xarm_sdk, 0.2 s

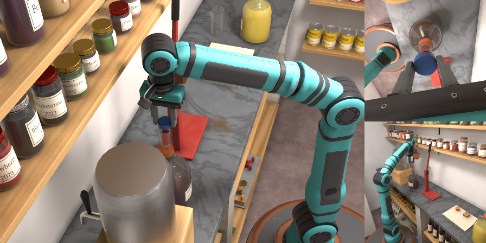R 474 314 358, -1 0 -100, 97 26 -1, 41. Base. Camera -77 1099 1284, 38 -61 -70, -86 -50 -4
arm.set_servo_cartesian([474.4, 314.0, 358.4, -179.7, -0.1, 105.0])
arm.set_gripper_position(317)
base.move(0.0, 0.0, 0.0)

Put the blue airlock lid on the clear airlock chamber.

arm.set_servo_cartesian([475.5, 315.5, 357.9, -179.7, -0.2, 105.2])
arm.set_gripper_position(240)
base.move(0.2, 0.0, 0.0)
